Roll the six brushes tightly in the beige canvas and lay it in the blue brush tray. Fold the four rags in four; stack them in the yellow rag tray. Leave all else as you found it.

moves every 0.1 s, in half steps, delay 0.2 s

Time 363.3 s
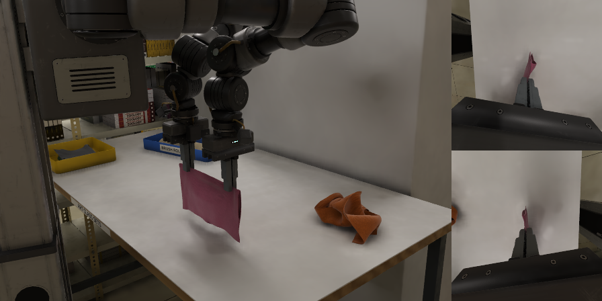C517 R499594482500600500419500441002e544499451 L473594519500600500581500559002e508498561

hold
hold
hold
hold
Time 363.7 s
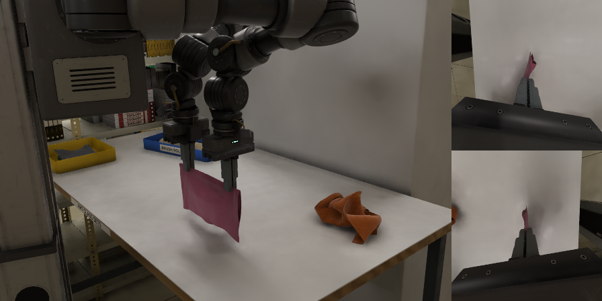C517 R499594482500600500419500441002e544499451 L473594519500600500581500559002e508498561

R505510504500500503500 L504510505500500503500
R511522507496500505500 L509522508496500505500
R522530516493500511500 L519530515492500509500
R530532522491500512500 L530532522491500512500
R536534527490500513500 L535534529490500513500
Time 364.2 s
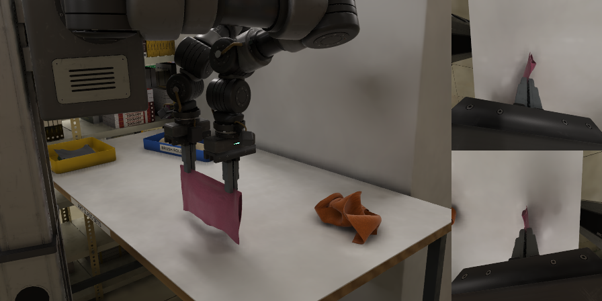C517 R500596483499600499419498441002e544501450 L474596519498600499581502559002e507500565

R536536527490500513500 L538536529490500513500
R538538529491500512500 L538538529490500513500
R539540528491500512500 L539540528490500513500
R539544528491500512500 L539544528490498513500
